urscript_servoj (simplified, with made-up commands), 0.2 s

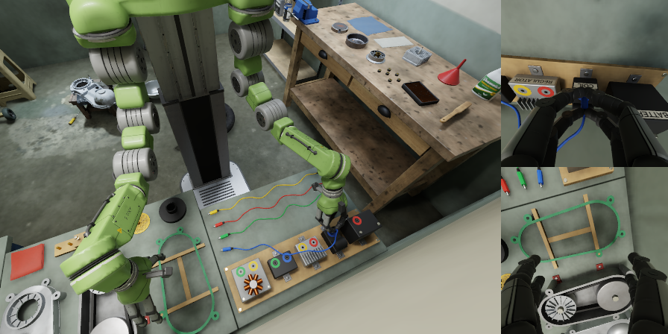R joints 13 24 49 46 119 154 117, 611 -301 160, 7 5 -100, 97 -23 6, 126, tips 18 -74 147, 18 74 147, -18 74 147, -18 -74 147. L joints 9 -5 68 43 32 -98 -65, 639 274 80, 42 3 -91, -7 100 1, 0, tips 18 5 145, 18 -5 145, -18 -7 147, -18 8 146. Torso joints 700. Base. Camera 763 -110 830, -50 24 -83, 40 92 3
right: servoj([0.2223, 0.4107, 0.8551, 0.8096, 2.0691, 2.6943, 2.0409])
right: rq_move(0)
right: set_thumb([0.018, -0.074, 0.147])
right: set_index([0.018, 0.074, 0.147])
right: set_middle([-0.018, 0.074, 0.147])
right: set_ring([-0.018, -0.074, 0.147])
left: servoj([0.1500, -0.0806, 1.1933, 0.7475, 0.5519, -1.7059, -1.1332])
left: rq_move(255)
left: set_thumb([0.018, 0.005, 0.145])
left: set_index([0.018, -0.005, 0.145])
left: set_middle([-0.018, -0.007, 0.147])
left: set_ring([-0.018, 0.008, 0.146])
set_torso([0.700])
set_base([0.000, 0.000, 0.0000])

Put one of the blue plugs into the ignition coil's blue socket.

right: servoj([0.2230, 0.4063, 0.8604, 0.8103, 2.0672, 2.6969, 2.0382])
left: servoj([0.1495, -0.0826, 1.2022, 0.7470, 0.5568, -1.7184, -1.1273])
left: rq_move(240)
left: set_thumb([0.018, 0.011, 0.147])
left: set_index([0.018, -0.011, 0.146])
left: set_middle([-0.018, -0.010, 0.147])
left: set_ring([-0.018, 0.010, 0.146])
set_base([0.000, 0.000, 0.0001])
